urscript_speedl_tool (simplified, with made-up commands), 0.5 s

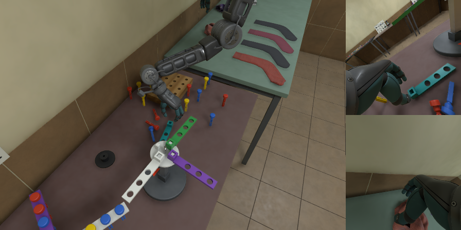R 212 549 1424, 0 100 0, -29 0 96, 60, tips 15 9 124, 21 84 125, 4 84 125, -12 85 122. L 3 730 659, 0 100 0, -92 0 38, 37, tips 15 -21 125, 24 -73 125, 6 -73 125, -10 -40 66. Base. Camera 797, 1 74 67, 100 -2 0

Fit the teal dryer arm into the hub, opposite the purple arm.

right: speedl(in_tool([0.000, 0.000, 0.000, 0.00, 0.00, 0.00]), a=5)
right: rq_move(96)
right: set_thumb([0.000, 0.000, 0.000])
right: set_index([0.000, 0.000, 0.000])
right: set_middle([0.000, 0.000, 0.000])
right: set_ring([0.000, 0.000, 0.000])
left: speedl(in_tool([0.000, 0.003, 0.027, 0.00, 0.00, -0.09]), a=5)
left: rq_move(157)
left: set_thumb([0.000, 0.000, 0.000])
left: set_index([0.000, 0.000, 0.000])
left: set_middle([0.000, 0.000, 0.000])
left: set_ring([0.000, 0.000, 0.000])
set_base([0.000, 0.000, 0.000])
